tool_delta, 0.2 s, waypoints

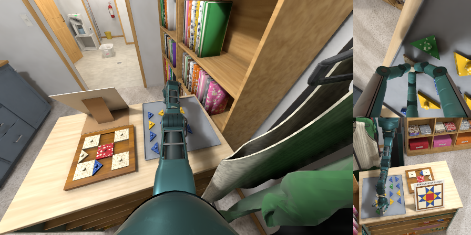R -53 549 689, -6 96 26, 22 26 -94, 9, tips 0 -12 152, 12 7 152, -11 7 152. Base. Camera 1421, 0 72 69, 100 0 0

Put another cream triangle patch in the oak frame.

R499498490500500500491t500508495i487492492m513492492 B500500500
